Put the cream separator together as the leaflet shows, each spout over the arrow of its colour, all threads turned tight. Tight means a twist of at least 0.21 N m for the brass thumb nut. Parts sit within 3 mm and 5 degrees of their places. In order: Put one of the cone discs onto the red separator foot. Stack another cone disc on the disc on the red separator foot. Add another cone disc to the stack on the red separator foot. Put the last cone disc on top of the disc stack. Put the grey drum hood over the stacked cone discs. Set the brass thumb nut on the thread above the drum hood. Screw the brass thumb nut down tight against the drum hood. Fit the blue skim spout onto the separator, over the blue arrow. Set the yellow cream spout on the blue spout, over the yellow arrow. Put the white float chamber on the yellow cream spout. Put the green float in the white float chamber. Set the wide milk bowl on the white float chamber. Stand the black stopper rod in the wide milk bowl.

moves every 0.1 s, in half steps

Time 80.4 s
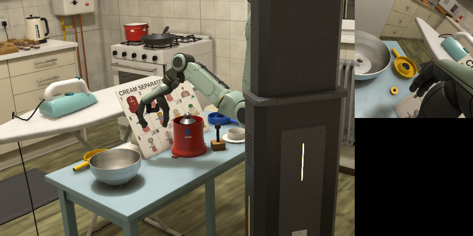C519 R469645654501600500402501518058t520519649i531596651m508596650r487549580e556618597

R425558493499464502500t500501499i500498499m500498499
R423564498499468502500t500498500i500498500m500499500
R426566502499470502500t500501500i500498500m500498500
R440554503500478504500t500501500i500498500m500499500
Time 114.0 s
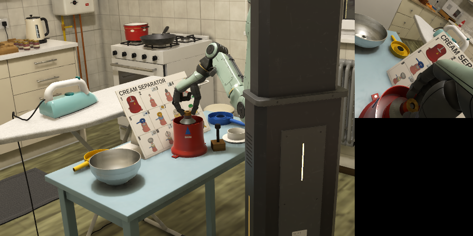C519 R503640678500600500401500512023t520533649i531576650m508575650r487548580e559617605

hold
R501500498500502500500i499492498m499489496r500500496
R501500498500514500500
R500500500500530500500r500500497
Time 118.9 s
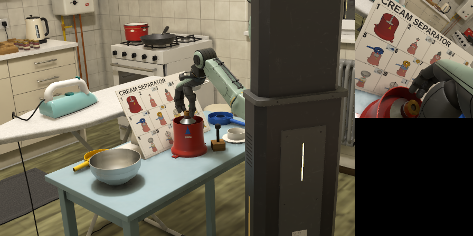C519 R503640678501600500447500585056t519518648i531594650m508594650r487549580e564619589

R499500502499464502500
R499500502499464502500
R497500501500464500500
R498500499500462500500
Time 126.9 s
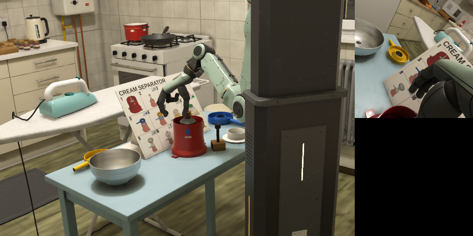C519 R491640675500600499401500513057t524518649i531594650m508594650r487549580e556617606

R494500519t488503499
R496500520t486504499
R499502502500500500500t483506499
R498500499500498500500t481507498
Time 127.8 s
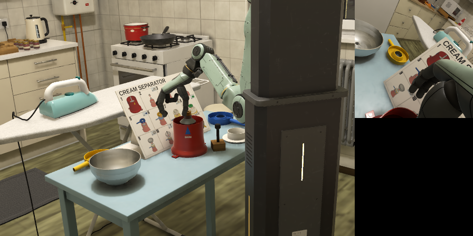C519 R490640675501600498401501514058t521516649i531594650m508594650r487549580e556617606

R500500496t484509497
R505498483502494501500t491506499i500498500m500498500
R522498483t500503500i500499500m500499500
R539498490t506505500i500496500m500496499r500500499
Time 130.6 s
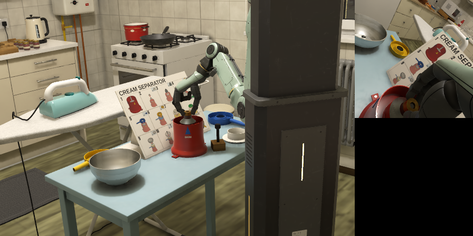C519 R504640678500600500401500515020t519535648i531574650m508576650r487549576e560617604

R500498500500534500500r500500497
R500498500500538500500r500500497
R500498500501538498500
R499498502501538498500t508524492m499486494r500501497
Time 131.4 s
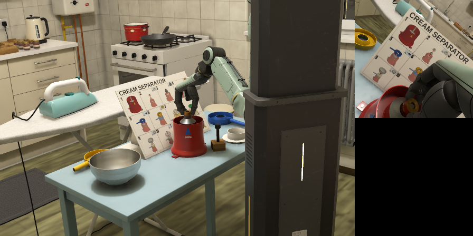C519 R504640678500600500422500562019t512536648i532573650m508575650r487550569e563619591

R498498499500538500500t515525493i497487496r499502499
R500498500501538498500
R500500500501538498500
R500500500500540500500
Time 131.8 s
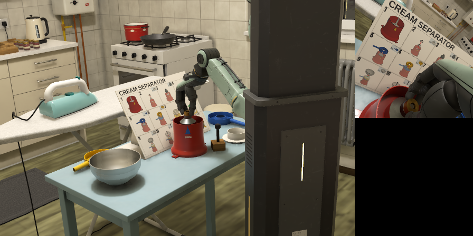C519 R503640678500600500446500584019t514535648i532572650m508576650r486552568e565619588

R502500501500540500500t515526492
R502500501500538500500
R504500502500538500500
R506500502499540497500t504523492m499485494
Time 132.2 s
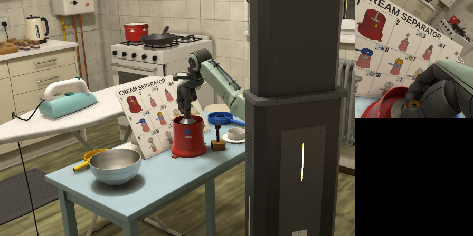C519 R502640677499600500472499596015t527539648i531569649m508577650r486552568e565619588

R507500503499532497500t499521492m499484493
Rt494515495m499483493
Rt493515495i498494498
hold
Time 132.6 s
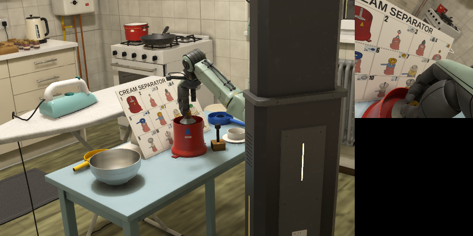C519 R502640678500600500485499599010t529542647i530567649m507576650r486552568e564619590

Rt492516494i498495498m500484493
Rt496508498i499497499m500492497
R513498499t501500500i501500500m499500500
Rm500501500
R511498500t499500500i500500499
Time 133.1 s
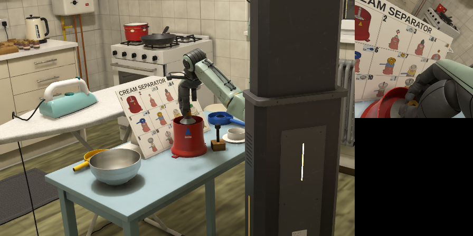C519 R503640678500600500485500599014t532541648i532570649m507578650r486552568e564619590

Rt498500499i499500499m500501499
R506498500t497499500m500501500
R506490500t496496500i499503500m500505500r500500501
R504478500t491489500i500511500m500508500r500498505
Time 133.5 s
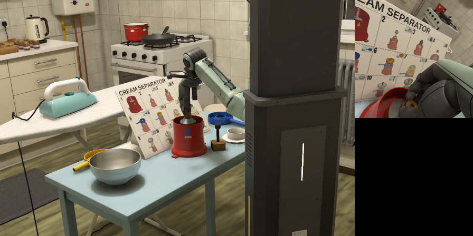C519 R503638678500600500486500599022t530536648i531574649m507581650r486552568e563619590

R503468499t488484500i500517500m501510500r500499506
R501464498t491484500i499517500m501510500r500499506
R500470500t496489501i499512501m501510500r501499506
R498486499m500506500r501498505
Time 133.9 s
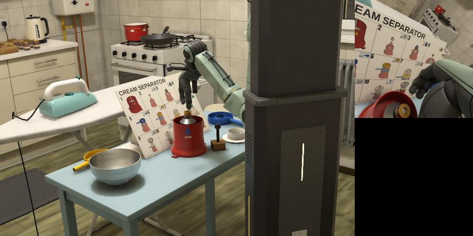C519 R503632678500600500485500599053t519520648i530592650m508592650r486550576e561618593

R500498500m500501500r500498504
Rm500499500r500499502
hold
Rt500499500i501503499m500501500
Rt500484501i500520497m500511499r500500507
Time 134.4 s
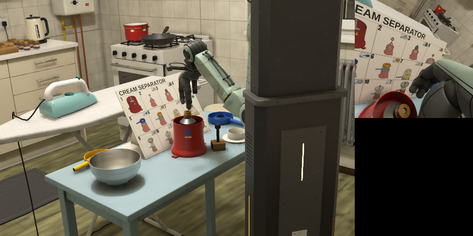C519 R503631678500600500485500599057t519518649i530595650m508594650r487548579e561618593

Rt500463495i499538490m499532494r498513534
Rt500449483i497546483m498549484r496557554
Rt498458480i497537482m497544482r496598535
Rt498475481r500584510
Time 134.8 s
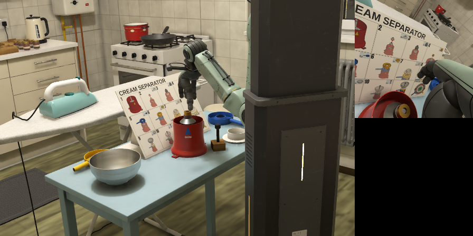C519 R503631678500600500485500599115t519467636i528644634m506642636r483603636e561618593

Rt500490490i499512492m499513491r501551488
Rm500507495r501520490
Rt501498498
R503502508t501504503i500495505m500495505r500497504
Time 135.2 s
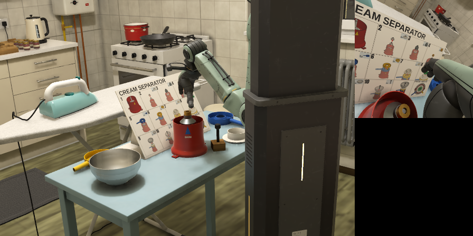C519 R503631678500600500485500599115t519457626i527655626m505656627r484656623e561618593

R512506522t500507507i500491508m500490509r500491509
R524514542t500510510i500488510m500488511r500488511
R535520562t500511508i500491507
R544522577t500504503m500495504r500495504
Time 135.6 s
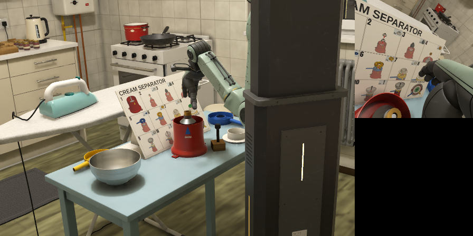C519 R508634687500600499485501599115t519467636i527644637m505644639r484644634e560618596

R550522583t500501501i500496504m500496503r500496503
R554524585
R554524585502498501500t500501501m500498501
R551524586t500502501i500499500
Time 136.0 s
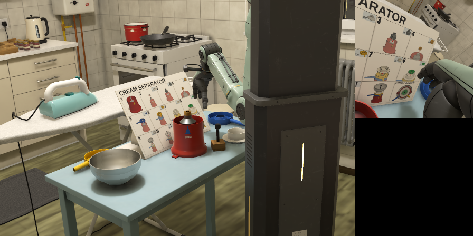C519 R520640706500600499484501599115t519469637i527640641m505640641r484640637e558617604

R550524588503498499500t500504502
R548526589503496499500t500501500i500498500m500499500
R544528587503494499500t500504501i500497501m500498500
R541530589503492499500t500501501i500501500m500501500
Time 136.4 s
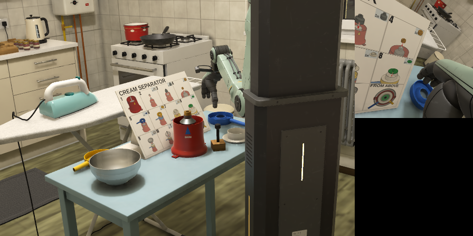C519 R530646725500600499481501598115t519472639i527638641m505639641r484640637e558614617

R536532591502490501500m500501500
R533534592502490501500
R529536592503492499500
R524536588503492499500
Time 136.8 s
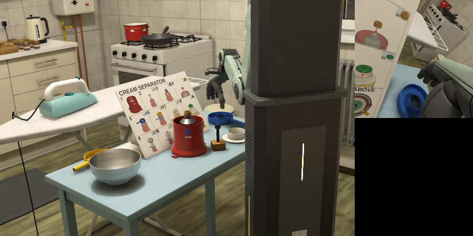C519 R538653745500600499474501596115t519473640i527640640m505639641r484640637e560608634

R521534580503492499500
R518532572
R514526560504498502500
R508518544504498502500
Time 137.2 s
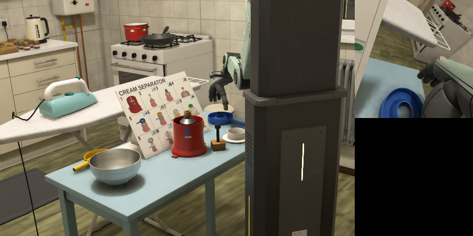C519 R542661762500600499470501595115t519473640i527640640m505640641r484640637e561599649

R502510520
hold
R498500499
hold
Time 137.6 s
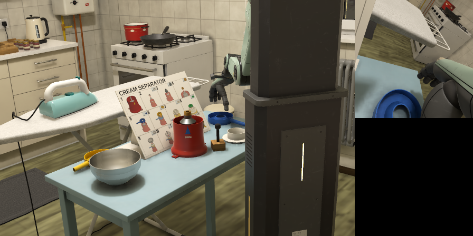C519 R543662764500600500469500595115t519473640i527640640m505640641r484640637e561597652

R500504500
R500518500
R500534500
R498552499
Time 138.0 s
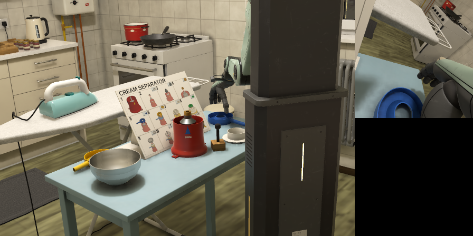C519 R543666764500600500469500595115t519473640i527640640m505640641r484640637e561596652

R500560500t500503502i500496503m500497502r500497502
R500554500t500506503i500494504m500495503r500494504
R500538500i500493504m500495503
R500518500i500493504m500495504r500495503
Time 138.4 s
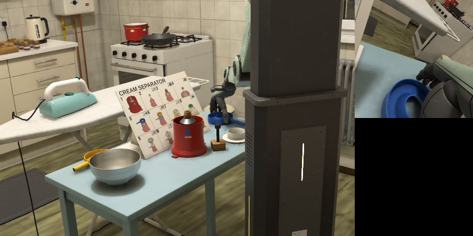C519 R543678764500600500469500595115t519477642i527634644m505635644r484635640e561593655

R500504500m500496503r500496502
Rm500496502r500497502
Rt500503502m500498501
Rt500505503i500498501m500497501r500497502
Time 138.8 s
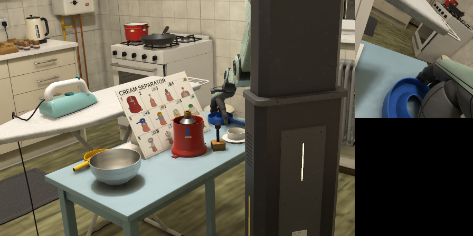C519 R543678764500600500469500595115t519479643i527630647m505631647r484631643e561593656

Rt500508505i500494503m500494503r500494503
Rt500510504i500491503m500491502r500491502
Rt501499499i500499500m500489501r500489501
Rm500494500r500490500
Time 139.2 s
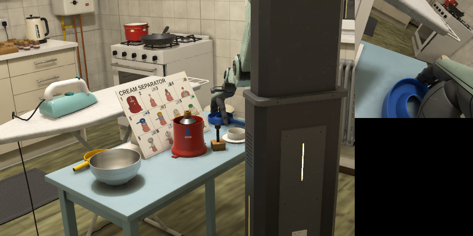C519 R543678764500600500469500595115t519482645i527627648m505623649r484621645e561593656

Rt500508503i500498501m500500501r500499500
Rt499516505i500493503m500500501
Rt499521505i500490503m500498501
Rt500519504m500495500
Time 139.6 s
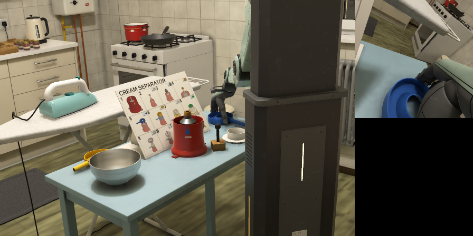C519 R543678764500600500469500595115t519485646i528629648m505624650r484620645e561593656

Rt500516504i499488504
Rm500493501
hold
hold
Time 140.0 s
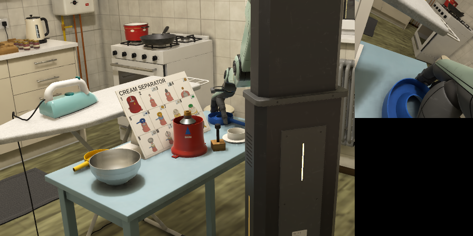C519 R543678764500600500469499595115t519483646i527628648m505623650r484620645e561593656

R501502498t501518504m500496500
R501490498e500486500
R501474498e499468502
R500462500e498456504
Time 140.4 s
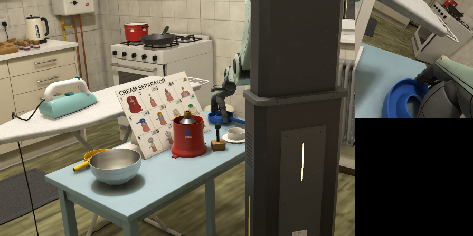C519 R543675764500600500469500595115t519485647i527628648m505624650r484620645e561591655

R500460500e498460504
R500472500m501494501e499472502
hold
R499498502
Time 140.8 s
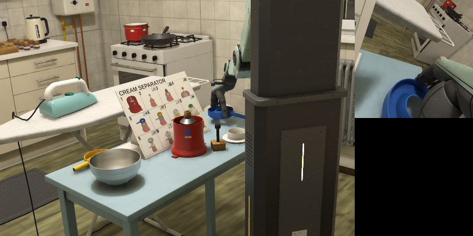C519 R543669764500600500469500595115t519485646i527628648m505624650r484620645e561584655

R499498502
hold
hold
R502488486
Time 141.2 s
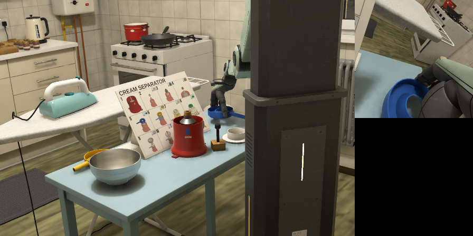C519 R543669764500600500469500595115t519485646i527627648m505624650r484620645e561584655

R503478473
R503470462500502500500
R501464455500504500500
R502462453498504499500
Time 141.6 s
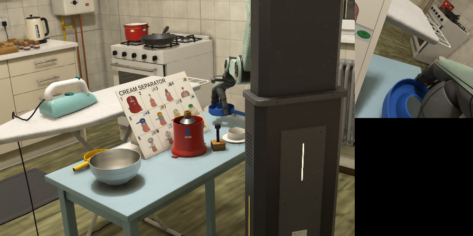C519 R543664758500600501470499595115t519485646i527627648m505624650r484620645e562593643

R499458450498508499500
R495452444498514499500
R491448438498518499500
R487444432500520500500
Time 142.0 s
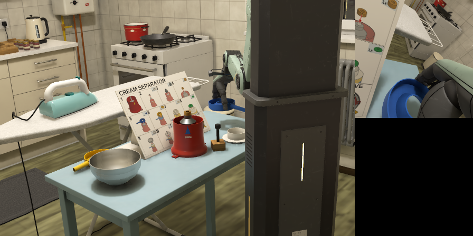C519 R542652744500600500480500598115t519485646i527627648m505624650r484620645e561601629

R480442427498524499500
R472440426498528499500t499516504m501495500
R464442425498530499500
R458446424497532501500
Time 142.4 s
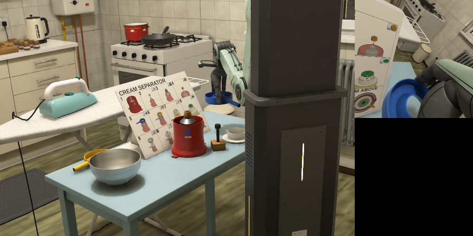C519 R537639727500600501501499600115t519485646i528627648m505624650r484620645e559606615

R453452426497534501500
R446458426498532499500
R440464425496530498500
R436474424496530498500
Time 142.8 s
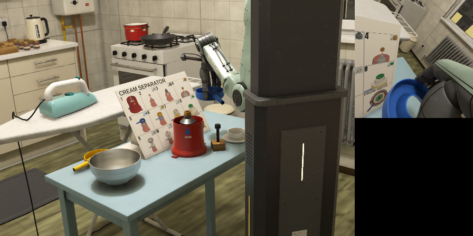C519 R525629710500600501526499597115t518484646i528627648m505624650r484620645e555607608

R434484423498528499500
R433494422497524501500
R435502421497520501500
R440514421497518501500
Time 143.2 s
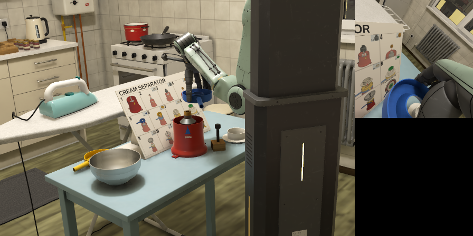C519 R511627693500600501544499590115t518484646i528627648m505624650r484620645e552608604

R448520427496516500500t501517504i498490503
R462522441496510498500
R476518460498506499500
R489510480
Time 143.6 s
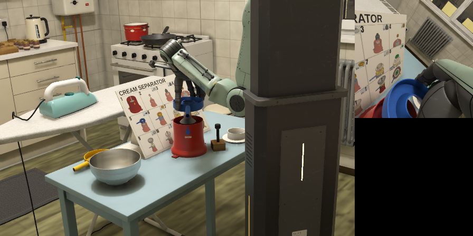C519 R503632679501600501553499585115t519485646i527627648m505624650r484620645e551608600

hold
hold
hold
R497510501
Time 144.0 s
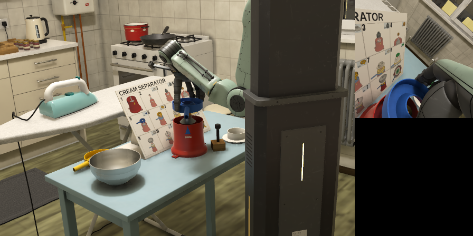C519 R503632679500600500553500585115t519485646i527627648m505624650r484620645e551608600

R499522502
R499526502
R500528500
R500534500
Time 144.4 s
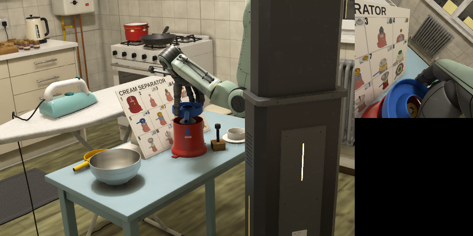C519 R502638679500600500553500585115t519485646i527627648m505624650r484620645e552608599

R500538500
R501534498
R501524498
R500512500
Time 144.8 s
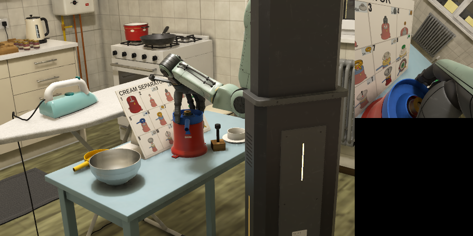C519 R502644679500600500553500585115t519485646i527627648m505624650r484620645e554609597

hold
hold
Rt500508502i499495502m501497500
Rt500499500i500501500m500499500
R500500500m500501500r500501500
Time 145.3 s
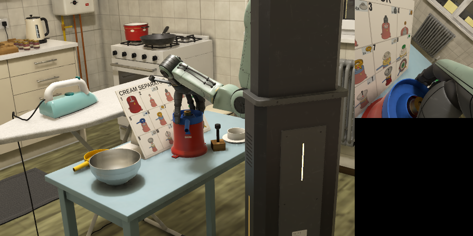C519 R502645679501600501553499585115t519483646i527628648m505624650r484620645e554609597

R500498500
R500496500t500501500i500501499m500501500r500502500
R500494500t500499500i500503498m500502499r500503500
R500482500t500496498i500504496m500506497r500507499
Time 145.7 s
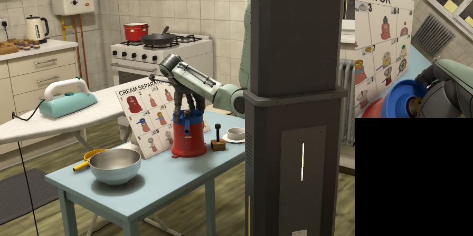C519 R502644679500600500553500585115t519481645i527628648m505626650r484622646e554609597

R498464499t501494496i500507495m500509496r500511496
R488450497t501494496i500514491m500511494r500511495
R473446491500498500500t500493495i500512492m500510493r500512493
R445456477500492500500t497496497i500506495m500506495
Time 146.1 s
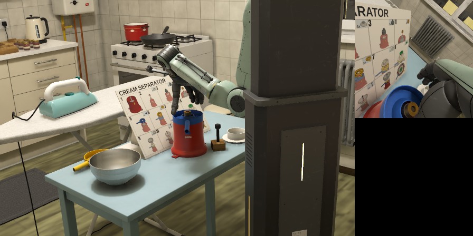C519 R500635678500600500552500585115t520474641i527641640m505638643r484636640e550608600

R415466465500486500500t496498497i500500499m500502498
R405476458498480499500t501500499i500498502
R403478458498474499500
R404482456499472502500
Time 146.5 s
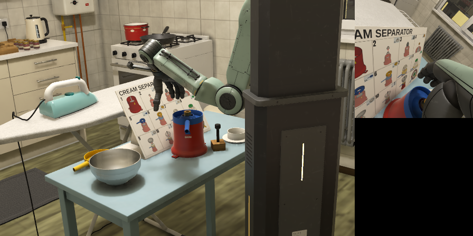C519 R479628669501600500539499592115t519472639i527640640m505640641r484640637e540606602

R404484454499474502500t501500500
R405486452497476501500
R404488449499478502500
R404494449499484502500
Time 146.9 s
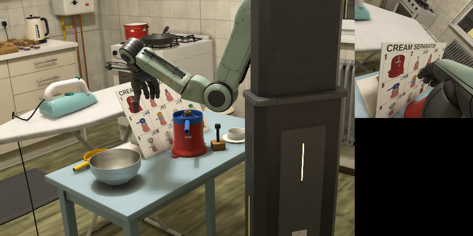C519 R458625659501600500521499598115t520473639i527640640m505640641r484640637e530603601

R404498449499490502500
R403502451
R404508456499500502500
R408518471499504502500
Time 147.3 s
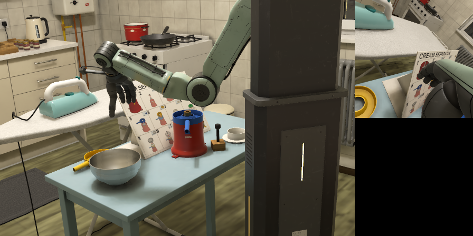C519 R436626648501600501517499599115t520473639i527640640m505640641r484640637e515596599

R413526486499506502500
R422530511499506502500
R435530538499504502500
R448528552
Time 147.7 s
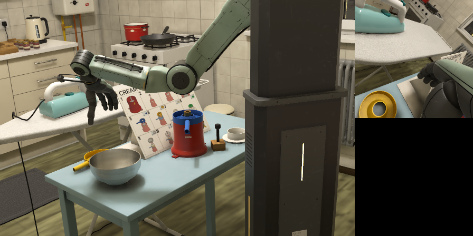C519 R419632649501600500521500598115t520473639i527640640m505640641r484640637e500585602

R463524552
R479516541
R491506522
hold
